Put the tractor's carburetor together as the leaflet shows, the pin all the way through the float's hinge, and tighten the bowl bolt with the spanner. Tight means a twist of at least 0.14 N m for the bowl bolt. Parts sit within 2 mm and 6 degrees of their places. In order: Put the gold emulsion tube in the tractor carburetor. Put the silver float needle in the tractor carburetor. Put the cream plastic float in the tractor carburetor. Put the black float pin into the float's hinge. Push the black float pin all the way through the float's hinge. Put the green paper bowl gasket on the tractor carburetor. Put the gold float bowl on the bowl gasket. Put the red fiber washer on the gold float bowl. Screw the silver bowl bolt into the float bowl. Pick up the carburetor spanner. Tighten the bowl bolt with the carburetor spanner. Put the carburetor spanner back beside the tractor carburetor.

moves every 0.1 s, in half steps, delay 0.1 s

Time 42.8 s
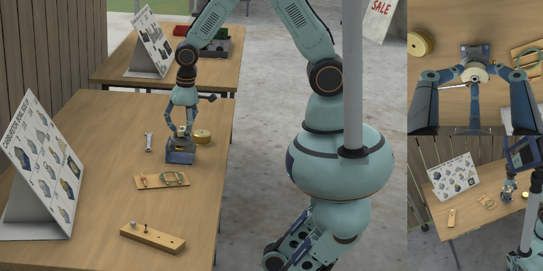C522 R492681712497600502438499422045t500468646i527515646m475513646e549551707

hold
Ri493495498m503498499
hold
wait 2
R497496500500490500500
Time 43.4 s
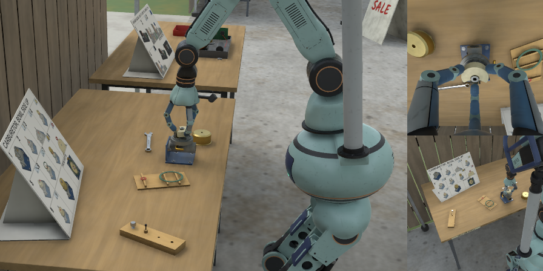C522 R492681712497600502438500422045t500469646i527515647m475513646e549551707

R497496500500480500500
R497496500500484500500i493494497m502499499
hold
hold
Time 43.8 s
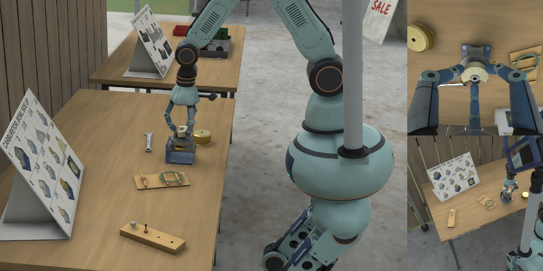C522 R492681712497600502446500416045t500468647i527514647m475513646e549550707

hold
R497502500
R497506500
R500500500
R497498500
hold
